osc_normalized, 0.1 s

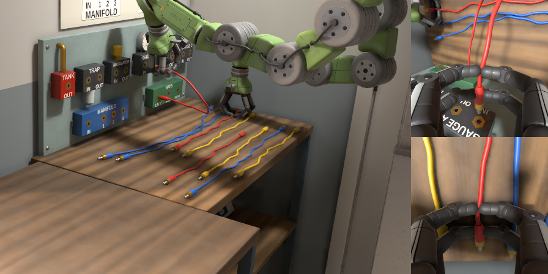R 534 -314 -4, 0 0 -100, 100 1 0, 0, tips 18 -8 129, 18 7 129, -18 11 128, -18 -12 129. L 661 -40 180, 0 -45 -89, 1 89 -45, 0, tips 18 9 130, 18 -5 131, -18 -11 129, -18 12 128. Base. Camera -218 1524 589, 40 -86 -32, -89 -45 9

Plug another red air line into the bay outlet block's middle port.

[0.002, 0.000, 0.034, 0.000, 0.000, 0.000, 1.00, 0.000, 0.000, 0.000, 0.000, 0.000, 0.000, 0.000, 0.000, 0.000, 0.000, 0.000, 0.000, -0.003, -0.008, 0.000, -0.005, -0.003, -0.007, 1.00, 0.000, 0.000, 0.000, 0.000, 0.000, 0.000, 0.000, 0.000, 0.000, 0.000, 0.000, 0.000, 0.000, 0.000, 0.000]
